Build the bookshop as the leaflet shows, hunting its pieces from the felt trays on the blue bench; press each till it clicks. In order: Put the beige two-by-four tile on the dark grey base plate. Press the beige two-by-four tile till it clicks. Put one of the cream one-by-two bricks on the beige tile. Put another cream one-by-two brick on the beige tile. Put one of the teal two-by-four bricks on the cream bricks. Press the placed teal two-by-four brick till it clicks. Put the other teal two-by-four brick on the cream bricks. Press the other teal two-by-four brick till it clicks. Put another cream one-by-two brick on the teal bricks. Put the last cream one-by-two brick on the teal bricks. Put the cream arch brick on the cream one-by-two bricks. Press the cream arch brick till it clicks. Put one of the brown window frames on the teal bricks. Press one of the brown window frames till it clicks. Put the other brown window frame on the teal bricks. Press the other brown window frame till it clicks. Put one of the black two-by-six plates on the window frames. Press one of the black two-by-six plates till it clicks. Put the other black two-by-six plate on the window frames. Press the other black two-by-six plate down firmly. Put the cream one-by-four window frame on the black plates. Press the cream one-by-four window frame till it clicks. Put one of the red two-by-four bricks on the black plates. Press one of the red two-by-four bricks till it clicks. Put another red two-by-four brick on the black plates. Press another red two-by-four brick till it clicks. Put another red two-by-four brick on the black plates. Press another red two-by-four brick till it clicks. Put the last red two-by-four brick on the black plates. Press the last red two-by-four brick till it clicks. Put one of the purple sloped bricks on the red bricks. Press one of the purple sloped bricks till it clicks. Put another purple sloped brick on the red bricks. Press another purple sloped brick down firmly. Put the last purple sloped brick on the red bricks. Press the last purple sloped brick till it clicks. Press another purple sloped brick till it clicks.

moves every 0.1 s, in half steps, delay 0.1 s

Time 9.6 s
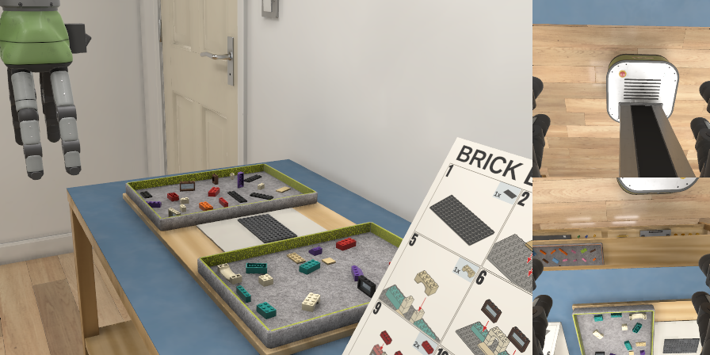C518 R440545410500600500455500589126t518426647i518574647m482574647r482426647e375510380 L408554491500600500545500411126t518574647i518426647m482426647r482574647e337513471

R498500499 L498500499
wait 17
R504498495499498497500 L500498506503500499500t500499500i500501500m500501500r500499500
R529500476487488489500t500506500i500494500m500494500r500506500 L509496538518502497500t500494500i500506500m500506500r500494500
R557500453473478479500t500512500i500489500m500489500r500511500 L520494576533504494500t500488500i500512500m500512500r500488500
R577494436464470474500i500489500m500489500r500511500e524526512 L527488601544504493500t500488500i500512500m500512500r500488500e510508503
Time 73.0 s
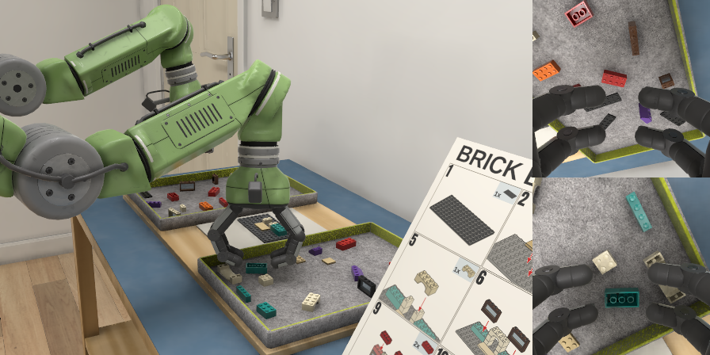C518 R499600448499598482400499501040t518471631i518528630m482528630r482472631e440552412 L469582541524597501497500600024t518520631i518480631m482480631r482520631e393541497

hold
hold
Rt500505500i500497500m500497500r500503500
Rt500507500i500495500m500495500r500505500
Rr500505500
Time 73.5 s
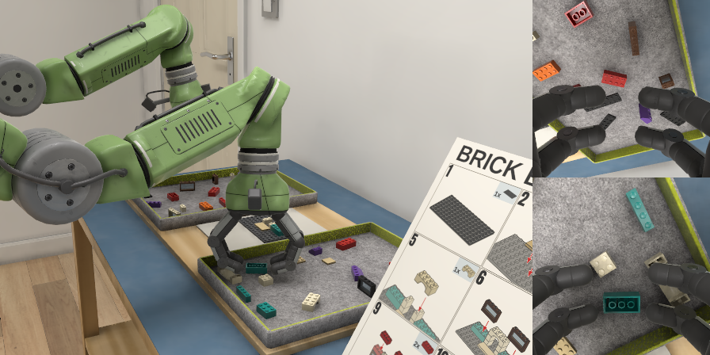C518 R499601448500598482400500501039t518472631i518527630m482528630r482472631e439553412 L469582541524597501497500600024t518520631i518480631m482480631r482520631e393541497

Ri500495500m500495500r500505500
Ri500495500m500495500r500505500
Rt500501500i500495500m500495500r500505500
Rt500502500i500495500m500500501r500501500
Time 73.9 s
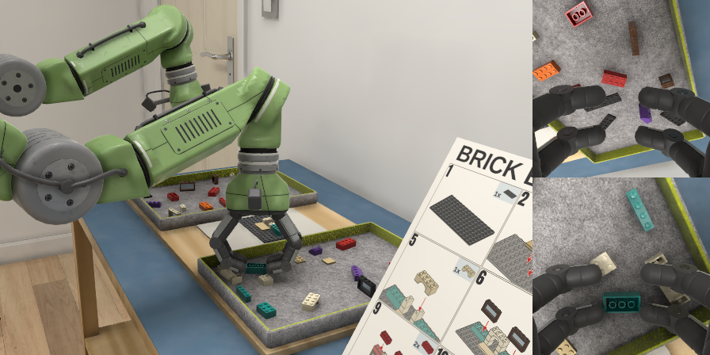C518 R499601448500598482400500501027t518478631i518521630m482522630r482478631e439553412 L469582541524597501497500600024t518520631i518480631m482480631r482520631e393541497

Rt500503500i500495501m500501500
Rt500504500i500495501m500501500
Rt500504500i500495500
Rt500504500i500494500
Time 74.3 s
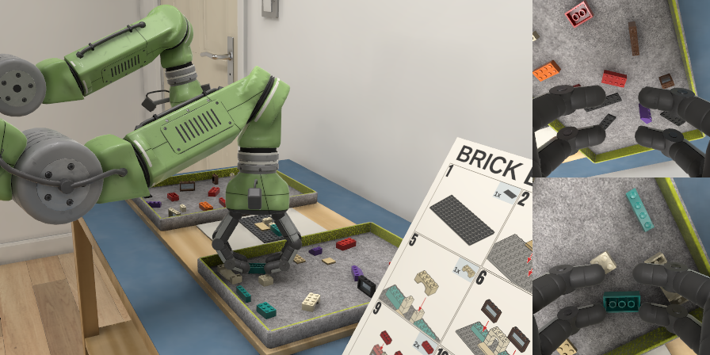C518 R499601448500598483400500501019t518481631i518516631m482522631r482479631e439553412 L469582541524597501497500600024t518520631i518480631m482480631r482520631e393541497

Rt500503500i500494500
Rt500503500i500495500
Rt500503500i500494500
Rt500503500i500495500
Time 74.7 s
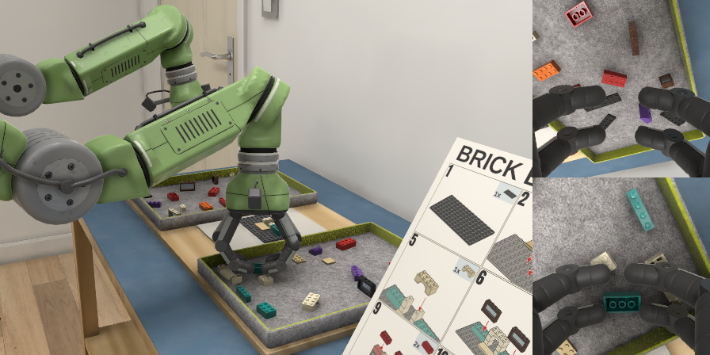C518 R499601448500598483400500501008t518485631i518509631m482522631r482479631e439553412 L469582541524597501497500600024t518520631i518480631m482480631r482520631e393541497

Rt500503500
Rt500503500
Rt500503500
Rt500503500
Rt500503500
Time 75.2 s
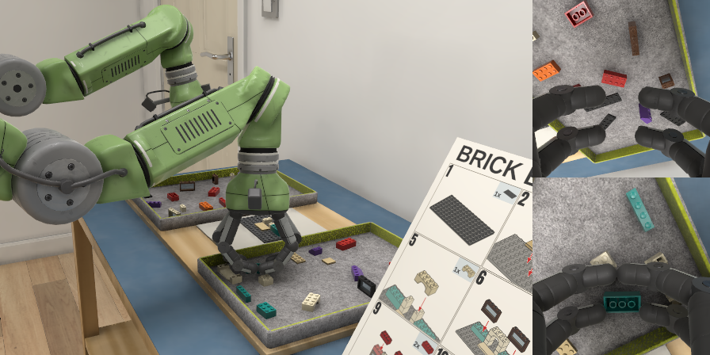C518 R499601448500598483400500501000t518490631i518505631m482522631r482479631e439553412 L469582541524597501497500600024t518520631i518480631m482480631r482520631e393541497

Rt500504500
Rt500504499i500499499
Rt500504499
Rt500500498i500495497m500496499r500503499
Rt500500498m500496498r500504498
Ri500494497m500496498
Rr500504499
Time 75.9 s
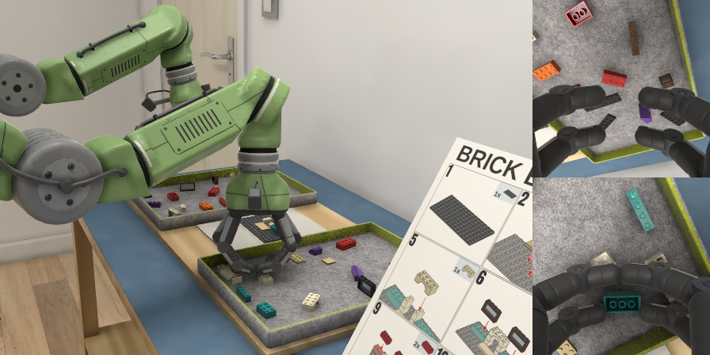C518 R499601448500598483400500501000t518492631i518505631m482521631r482480630e439553412 L469582541524597501497500600024t518520631i518480631m482480631r482520631e393541497

Rt500502499
hold
hold
Ri500497498
hold
Rt500502499
hold
Rt500501499
hold
hold
hold
hold
Ri500498498
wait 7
Rt500501499
hold
hold
hold
R499496497
R499488497
R498478499
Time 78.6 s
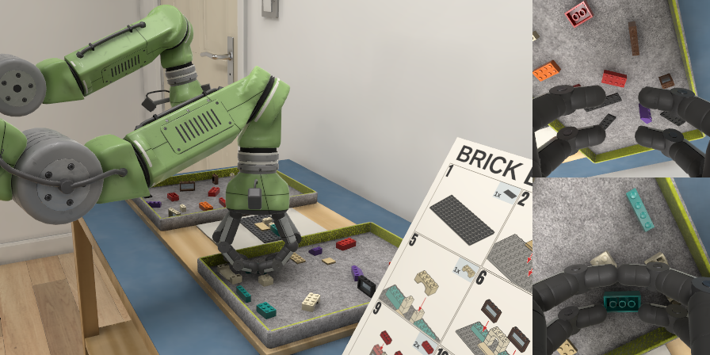C518 R499601448500598483400500501000t518491630i518504630m482521630r482480631e439553412 L469582541524597501497500600024t518520631i518480631m482480631r482520631e393541497

R498470499
R498466499
R498468499
R498480499
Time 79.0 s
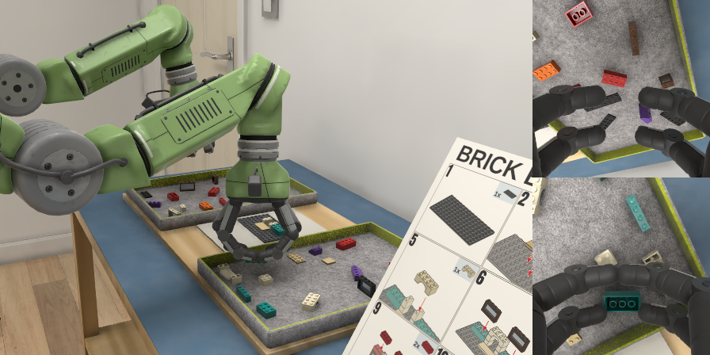C518 R499596448500598483400500500000t518491630i518504630m482521630r482480631e440550412 L469582541524597501497500600024t518520631i518480631m482480631r482520631e393541497

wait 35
Ri500497499
hold
hold
Rt500502499
hold
hold
R497488514511502505500 L505494496487494500500
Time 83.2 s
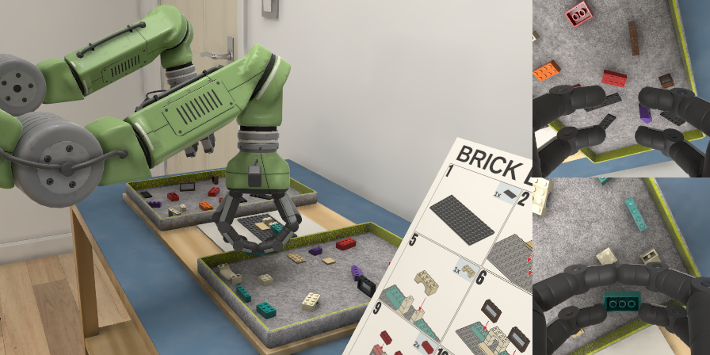C518 R499593448500598482400500501000t518491630i518504630m482521630r482480631e440548412 L469582541524597501497500600024t518520631i518480631m482480631r482520631e393541497

R497478532523504512500 L514488491471488503500e531482532
R498464557542506519500e513486502 L524478488452480507500e548470552
R495458576554508526500t500501499 L531474484437474508500
R495452589564508533500 L533472483430470509500
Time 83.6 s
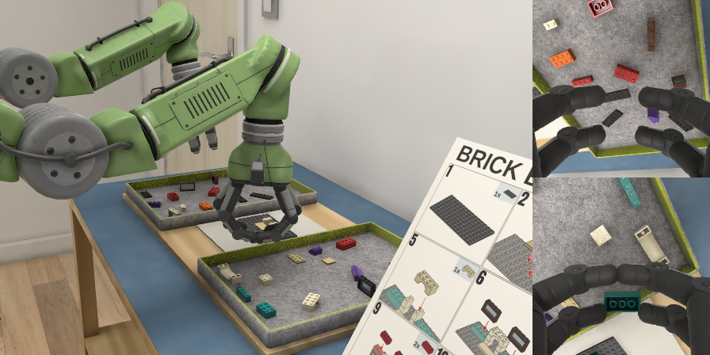C518 R498590454492600498400492502000t518491630i518504630m482521630r482480631e442546412 L472580539522596485489518598024t518520631i518480631m482480631r482520631e399538503

R494450598569510536500 L532474481427470510500e546446568
R493452602575510538500 L531476480425468511500e541470568
R492456604577510538500e520510497 L533478479423468510500e535494563
R491462605577510538500e518494496 L533482479424468508500e528516555
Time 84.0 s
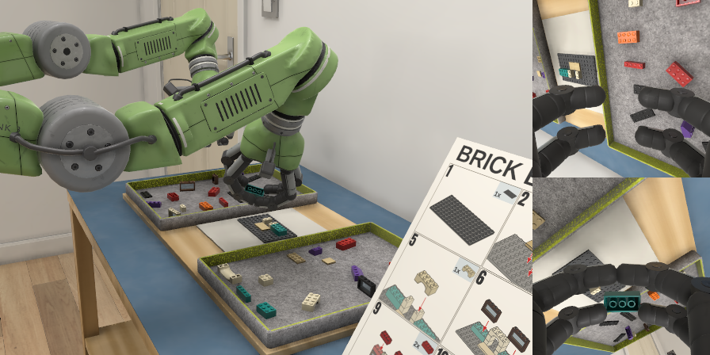C518 R496580476471586543405468499000t518491630i518504630m482521630r482480631e449544412 L479575534523579444467561572024t518520631i518480631m482480631r482520631e408528516

R493464606577512538500e516502504 L533482479426468509500
R493474602575512538500 L533488479426468509500
R494480591569510536500i500498498 L534490477426468509500
R495486571554510526500 L536492469434472506500
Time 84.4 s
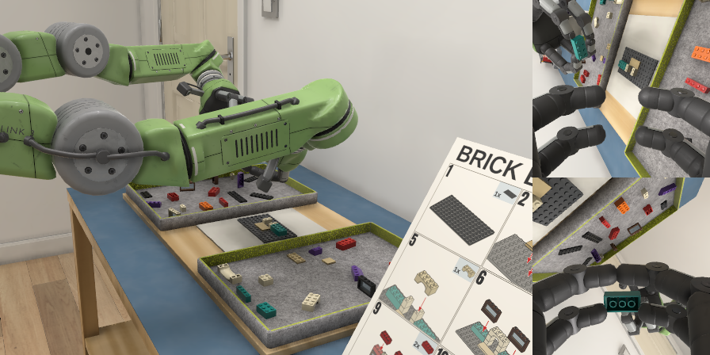C518 R494572498457543580416448483000t518491630i518504630m482521630r482480631e452545413 L487571530535544417450584523024t518520631i518480631m482480631r482520631e413529526

R496492547538508517500i500498499 L535496462447476507500
R495496522520504508500i500498499 L529498456469486504500
R497498505509502505500 L518498460
R498498499502502501500 L508498475498498499500
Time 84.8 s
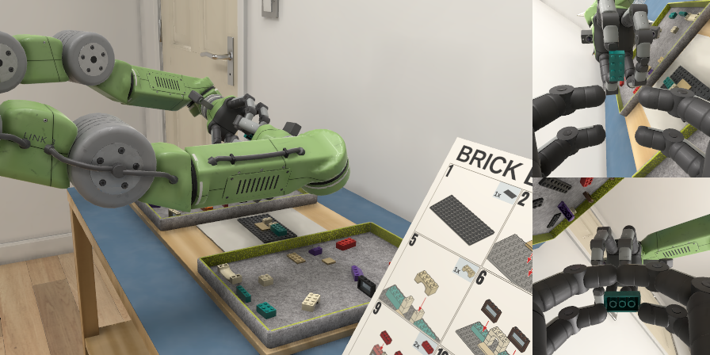C518 R494569510457513589423443471000t518491630i518504630m482521630r482480631e454550416 L494569523547513413445582483024t518520631i518480631m482480631r482520631e414533525

L501498489
hold
L498498499
hold
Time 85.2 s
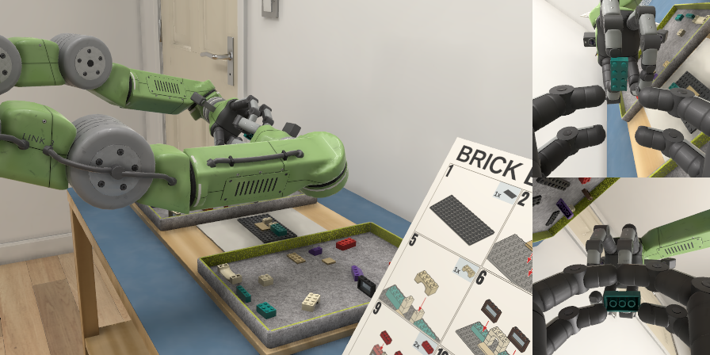C518 R494569510458512590423443471000t518491630i518504630m482521630r482480631e454550416 L496569520548512413446582482024t518520631i518480631m482480631r482520631e414534523

hold
hold
hold
hold
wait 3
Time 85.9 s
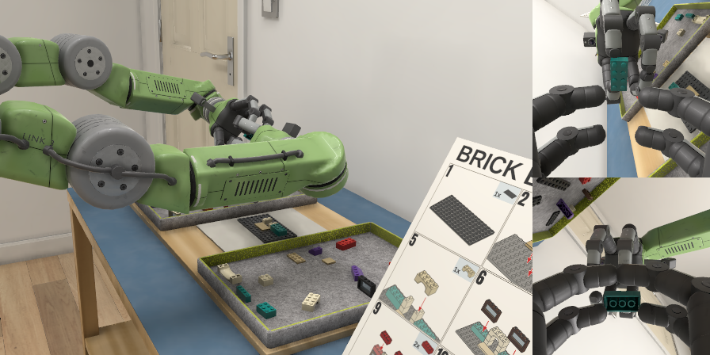C518 R494569510458512590423443471000t518491630i518504630m482521630r482480631e454550415 L496569520548512413446582482024t518520631i518480631m482480631r482520631e414534523

hold
hold
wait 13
L506500483e502514492
L514500469
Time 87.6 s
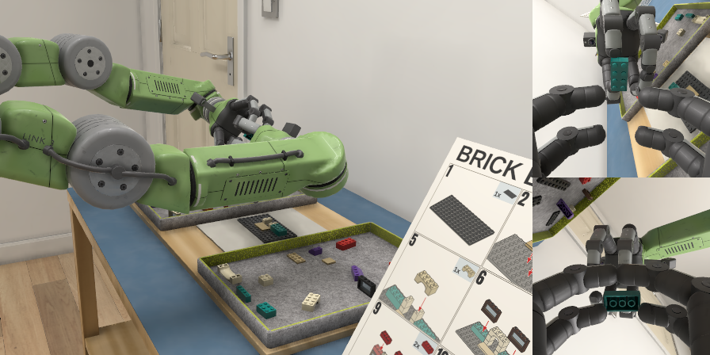C518 R494569510458512590423443471000t518491630i518504630m482521630r482480631e454550415 L496569520548512413446582482024t518520631i518480631m482480631r482520631e414534523

L516500465
L513496471500500500500
L505500482
hold
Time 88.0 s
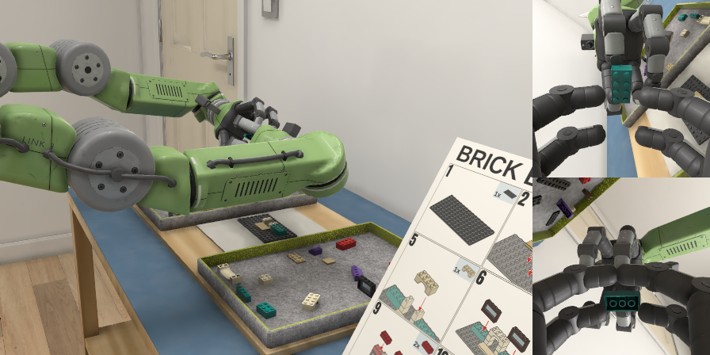C518 R494569510458512590423443471000t518491630i518504630m482521630r482480631e454551415 L499569514548512413446582482024t518520631i518480631m482480631r482520631e414537520

hold
Lt500496500i500503500m500503500r500497500
Lt500494500i500505500m500506500r500495500
Rt500502500 L499498497i500505500r500495500
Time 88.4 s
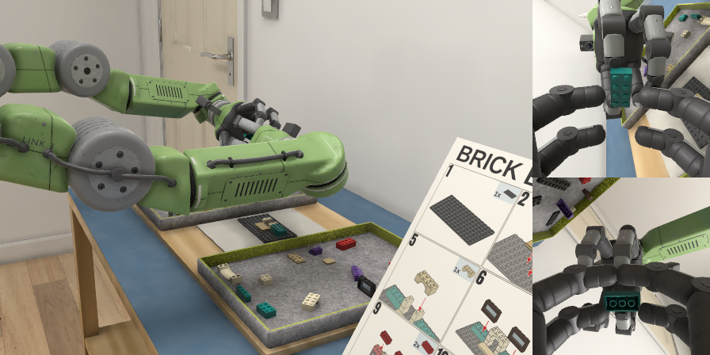C518 R494569510458512590423443471000t518491630i518504630m482521630r482480631e454551415 L499569514548512413446582482023t518519631i518481631m482480631r482519631e414537519

Lt500496500i500505500m500506500r500495500
Li500505500m500506500r500495500
Rt500502499 Lt500498500i500505500m500506500r500495500
Lt500497500i500501500m500506500r500495500
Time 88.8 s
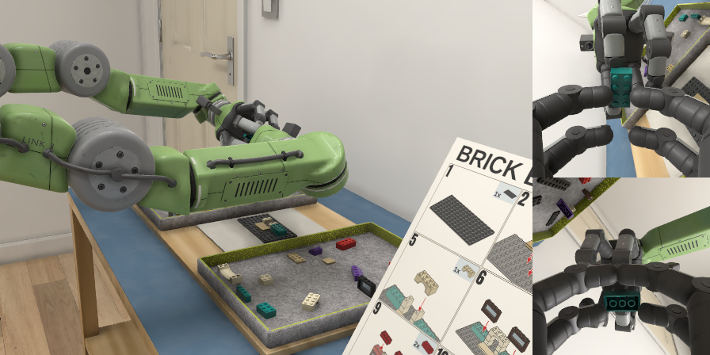C518 R494569510458512590423443471000t518491630i518504630m482521630r482480631e454551415 L499569514548512413446582482011t518513631i518486631m482487631r482514631e414537519

Lt500501500m500506500r500495500
Lt500501499i500500499m500506499r500495500
Rt500501499 Lr500495500
Lt500497498i500504498m500502498r500498498
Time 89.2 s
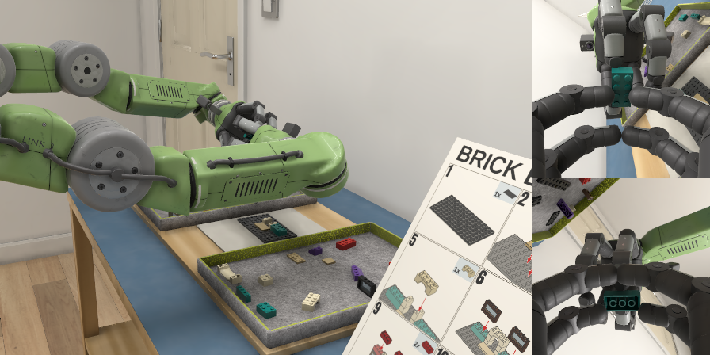C518 R494569510458512590423443471000t518491630i518504630m482521630r482480631e454551415 L499569514548512413446582482011t518513631i518487631m482494631r482508631e414537519

Lt500494498i500507497m500505496r500495496
Lt500493497i500510495m500508494r500493494
hold
Lm500507496r500493496
Rt500497500i500504500m500498499r500502499
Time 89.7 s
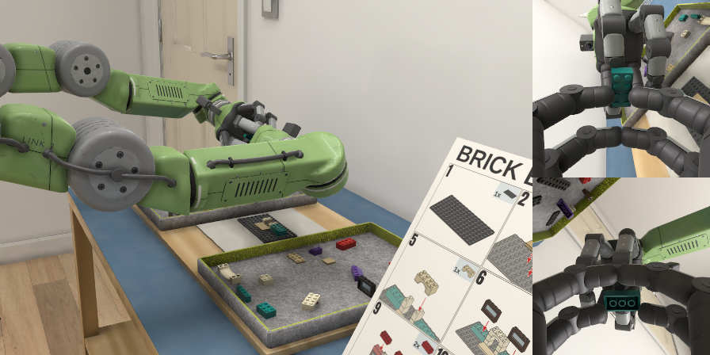C518 R494569510458512590423443471000t518491630i518504630m482521630r482480631e454551415 L499569514548512413446582482010t518513631i518487631m482495630r482507629e414537519

Rt500489501i500515501m500501500r500498500
Rt500484501i500521501m500504501r500495500
Rt500486501i500519501
Rt500492500i500511500
Rm500501500
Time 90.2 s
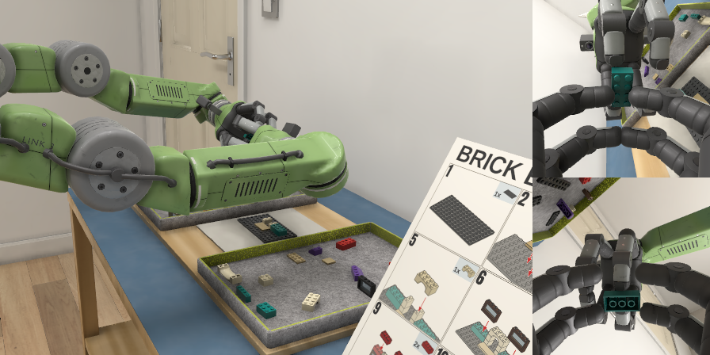C518 R494569510458512590423443471029t518477631i518521631m482524631r482476631e454551415 L499569514548512413446582482010t518513631i518487631m482495630r482507629e414537519

Rt500500499
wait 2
R500498496
R506498485
R512498472i500499500
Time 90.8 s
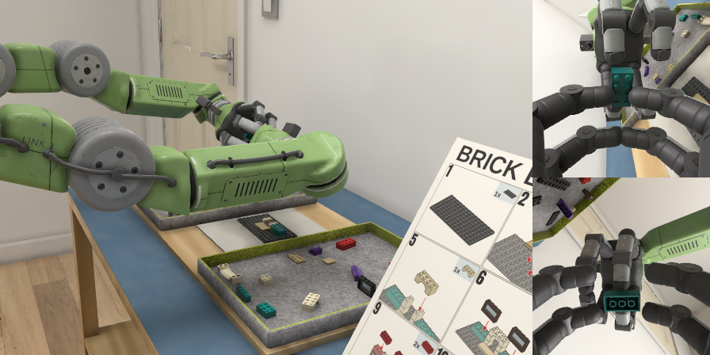C518 R494569510458512590423443471035t518474630i518526631m482525631r482475631e454551415 L499569514548512413446582482010t518513631i518487631m482495630r482507629e414537519

R514500464
R512500468
R508498480
hold
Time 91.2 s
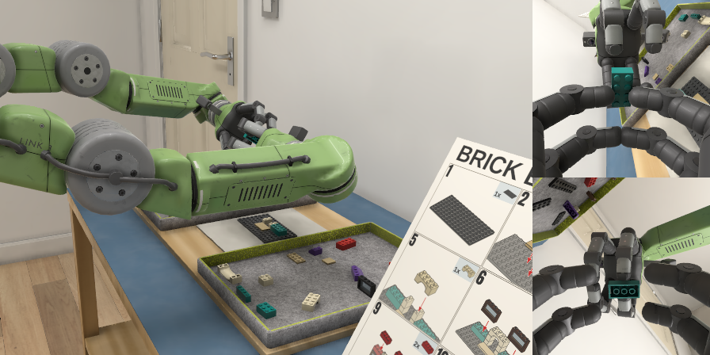C518 R497569504458512590423443471035t518474630i518525631m482525631r482475631e455551413 L499569514548512413446582482010t518513631i518487631m482495630r482507629e414537519

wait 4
L499498497
hold
hold
hold
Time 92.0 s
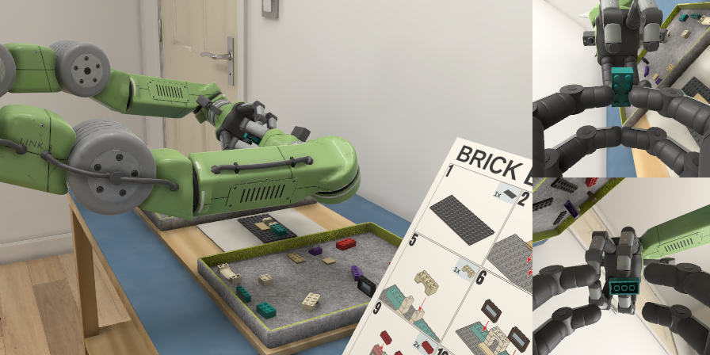C518 R497569503458512590423443471035t518474630i518525631m482525631r482475631e455551413 L499569514548512413446582482010t518513631i518487631m482495630r482507629e414537519

R505498478490504497500t500505501i500495500m500495500r500505500 L498502495508494511500
R514496455477510493500 L497506492518488523500
R521496428462516487500t500505500 L496510487527480534500
R527498408449522485500t500501499i500497499m500497499r500503499 L497514485535472545500
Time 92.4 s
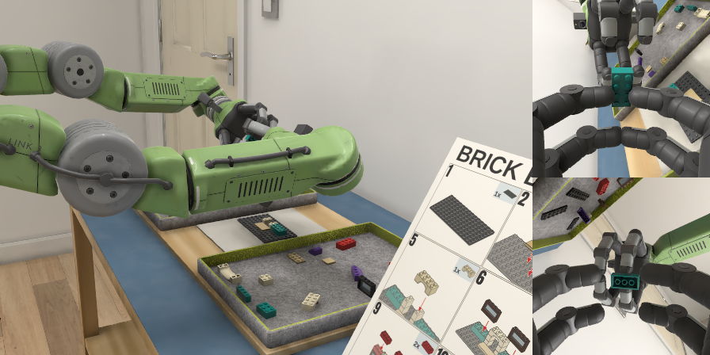C518 R500569498462523590420443481027t518479631i518521631m482521631r482479631e453550411 L499571513550524417438577485010t518513631i518487631m482495630r482507629e412537517

R535502392441526483500i500499500m500499500r500501500 L498520483541468552500
R540506388438526481500t500499500i500498499m500498499r500502499 L499524484541466555500
R542514387435526482500t500502499i500495498m500495498r500505498 L500532487543466556500
R541520389435526482500t500501500i500501500m500501500r500499500 L502536487545466557500
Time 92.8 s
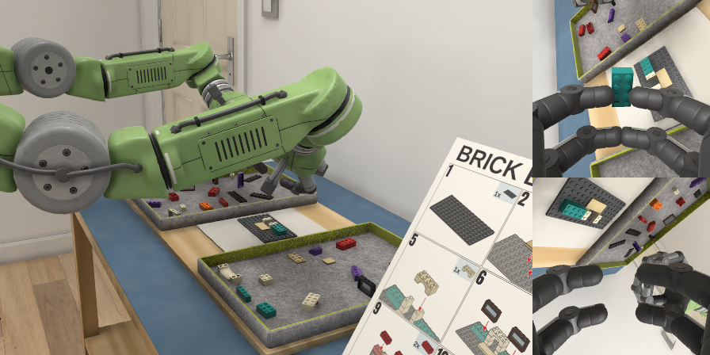C518 R507571476483561578413453518024t518479630i518519630m482519630r482481630e446547404 L499576510550563441417554487010t518513631i518487631m482495630r482507629e404535505

R541524390435526482500r500499501 L502538487545466557500
R538526391436526481500i500503501e487480498 L500540487543466556500
R534528398441526483500t500500501 L497544487543466556500
R531530410447522484500 L497546487543466556500
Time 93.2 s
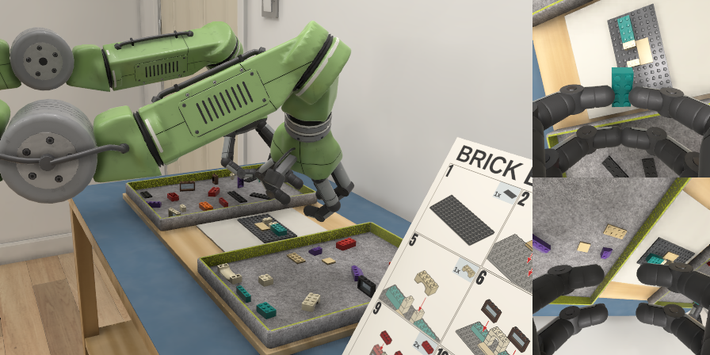C518 R516577453504589545416479549024t518480630i518520630m482520630r482481631e443543403 L499585509529592474405523477010t518513631i518487631m482495630r482507629e407530498

R522528430459516488500 L497550487544468554500
R516518452471510492500 L499544488540470550500
R508510475484506496500 L498536490532476539500
L499524493523484525500
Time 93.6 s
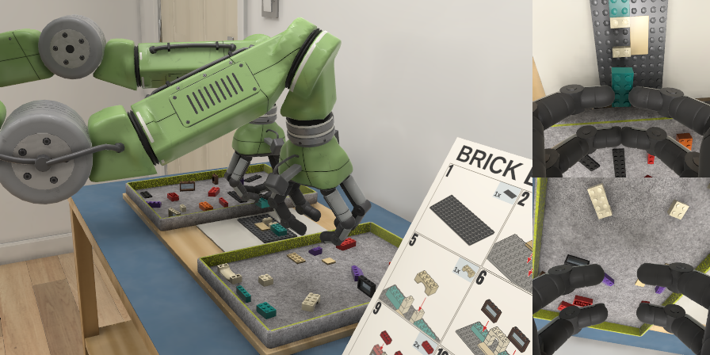C518 R521582439514597521421499561024t518480631i518520630m482520630r482480631e442543403 L498595507495600505409497460010t518513631i518487631m482495630r482507629e423525492

L497512496511492513500
hold
hold
hold
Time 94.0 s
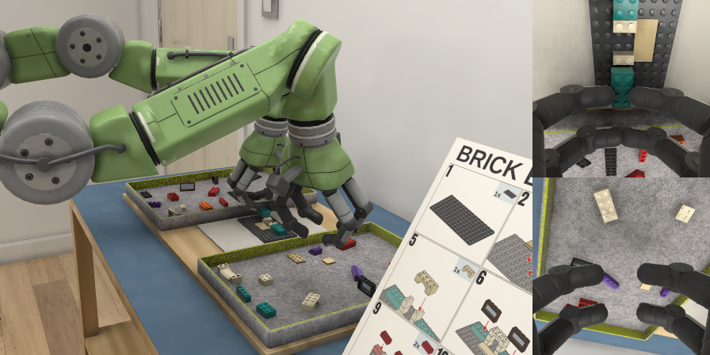C518 R522582438515597519421500562024t518480631i518520630m482520630r482480631e442544403 L498598507486598512411493455010t518513631i518487631m482495630r482507629e431524490

L497500501
hold
R497500501 L497500501
R496498503 L496500503
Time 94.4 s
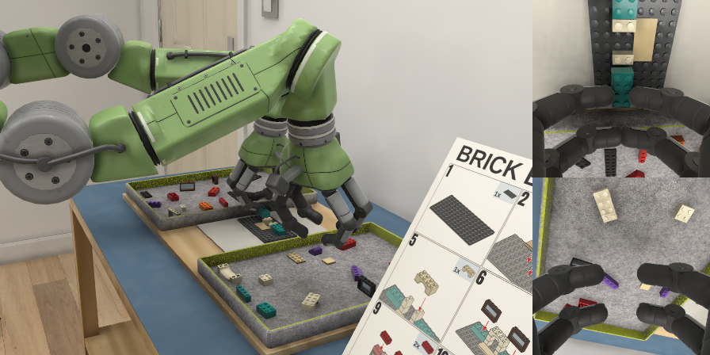C518 R522582439515597519421499562024t518480631i518520630m482520630r482480631e442544403 L498598507486598512411493455010t518513631i518487631m482495630r482507629e431524490

R496498503
hold
hold
L497508496e504510500
L498516495499498502500t500493495i500510495
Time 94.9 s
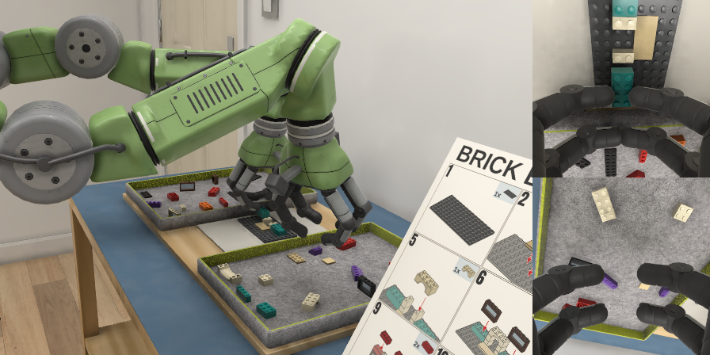C518 R521582439515597519421500561024t518480631i518520630m482520630r482480631e442544403 L498598507486598512411493455010t518513631i518487631m482495630r482507629e430524490

hold
L498502499
L498500499
L500500500
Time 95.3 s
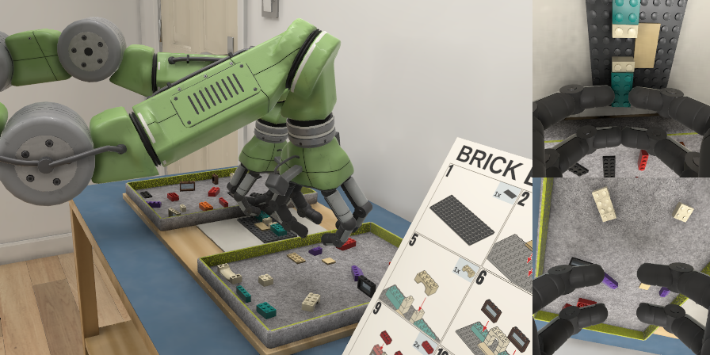C518 R522582439515597519421500562024t518480631i518520630m482520630r482480631e442544403 L498600506485598511412492454010t518513631i518487631m482495630r482507629e431525490

hold
L496500498
L496500498
hold
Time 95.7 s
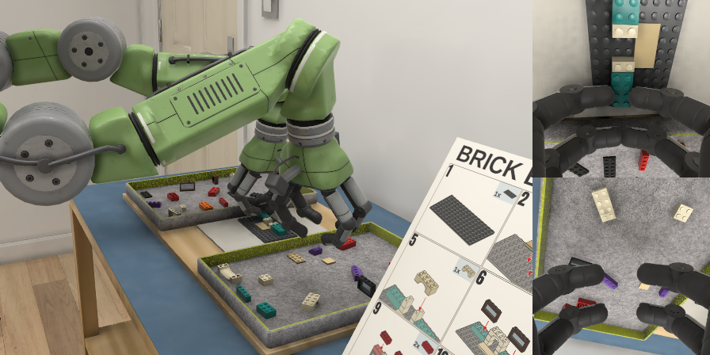C518 R521582439515597519421500561024t518480631i518520630m482520630r482480631e442544403 L498600506485598511412492454010t518513631i518487631m482495630r482507629e431525490

L497500501
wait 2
L497502501
Re502498501 L497504501e500514500
L497502501e500516500
Re502498501 L497498501t500495497i500508496m500505497r500495497e500514500
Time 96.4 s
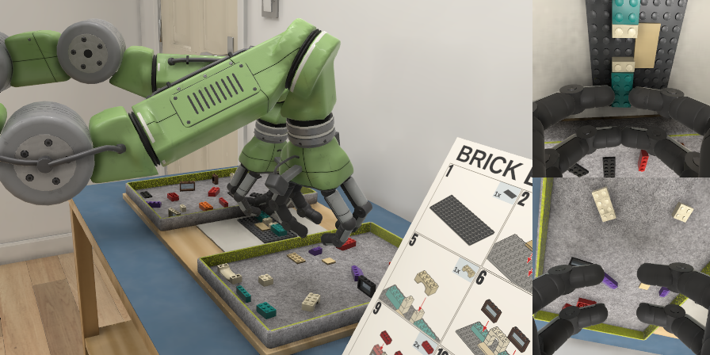C518 R521582439515597520421499561024t518480631i518520630m482520630r482480631e442544403 L498600506486598511412492454010t518513630i518487631m482495630r482507629e431526490

Lt500498499i500503499m500502499r500498499
Lt500501500i500499500m500499500r500501500
hold
Lt500503500i500497500m500498500r500502500
Lt500504500i500495500m500494500r500506500
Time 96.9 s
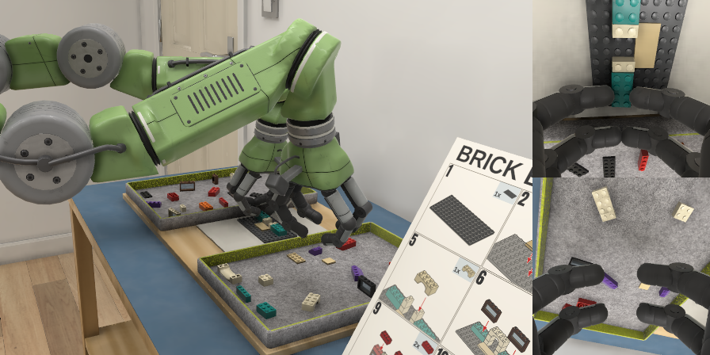C518 R522582439515597520421499561024t518480631i518520630m482520630r482480631e442544403 L498600506485598511412492454011t518514630i518486631m482493630r482508630e431528490

Lt500504500i500495500m500490500r500509500
Li500498500r500508501
Lm500494501
Lm500497501
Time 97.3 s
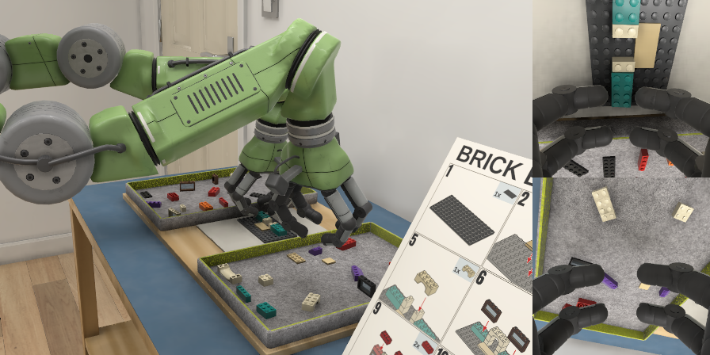C518 R522582439515597519421499561024t518480631i518520630m482520630r482480631e442544403 L498600506485598511412492454020t518518630i518482631m482485630r482516630e431528490

hold
L498492499
L497484501501500498500t500496500i500503500m500503500r500497500
L497488501505500491500t500494500i500506500m500505500r500495500
L497498501506502485500m500505500
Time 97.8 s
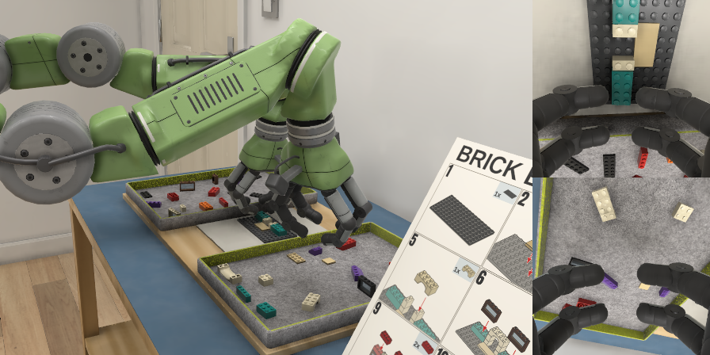C518 R522582439515597519421499561024t518480631i518520630m482520630r482480631e442544403 L498599506486598511412493454019t518517630i518483631m482483631r482517631e431527490

L496500500t500496500i500506500m500505500r500495500
Lt500497500i500506500m500505500r500495500
L499498502501500498500t500497500i500506500m500505500r500495500
L500502500t500497500i500506500m500505500r500495500
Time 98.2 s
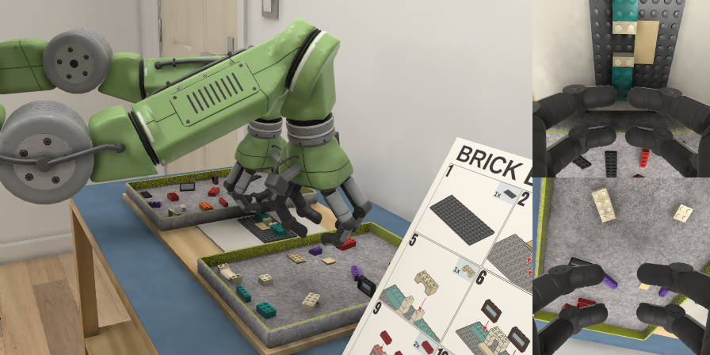C518 R521582439515597520421500561024t518480631i518520630m482520630r482480631e442544403 L498598507493599514411500455006t518511631i518490631m482489631r482511631e426530489

L498510499t500496500m500505500r500495500
L494518499t500496500i500503499
L490532502t500496500
L487544503t501500500i500502499m500503498r500497498
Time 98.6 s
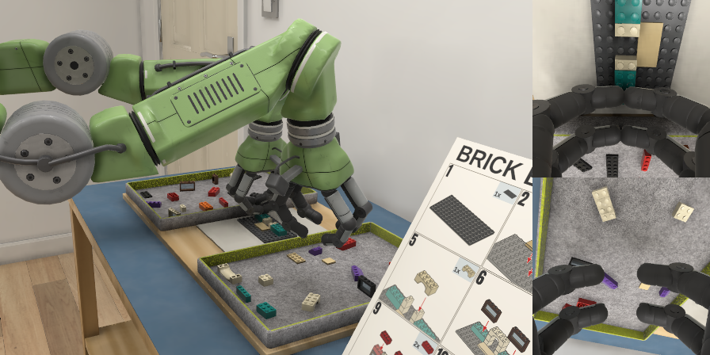C518 R522582439515597520421499561024t518480631i518520630m482520630r482480631e442544403 L498600507494599514411501455000t518508630i518495630m482493632r482507631e426530489

L487544503t500499500i500506498m500506496r500494496
L488538501t500498500i500509498m500509494r500491494
L493514501
L497488501i500509499
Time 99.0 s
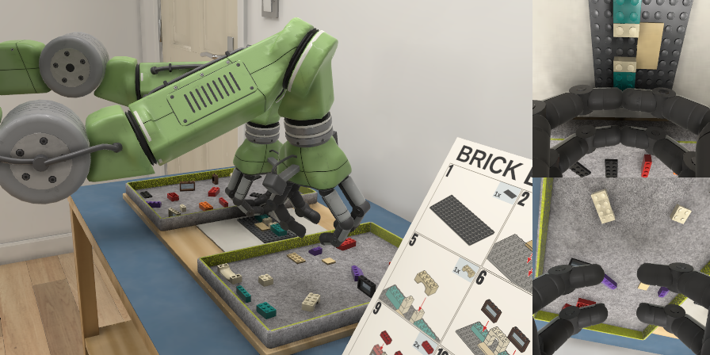C518 R521582439515597520421500561024t518480631i518520630m482520630r482480631e442544403 L498601507496599513411502455000t518506627i518494627m482494631r482506630e425532490

L498476499t500501502i500504500m500503497r500497497
L496468498t500508502i500492501m500493499r500507499
L494468499t500512501i500485501m500487500r500513500
L494472499t500511501i500485501m500487501r500513501
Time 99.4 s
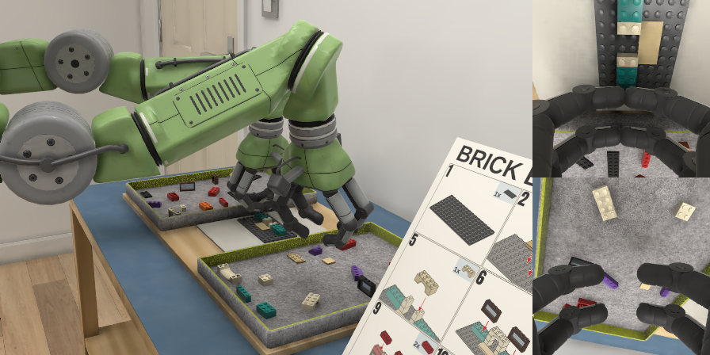C518 R522583439514597519421499561024t518480631i518520630m482520630r482480631e442544403 L499597507493599514411500455000t518509630i518495630m482493630r482507630e426529489

L497482501
L500490500
Lm500498500
Lr500501500
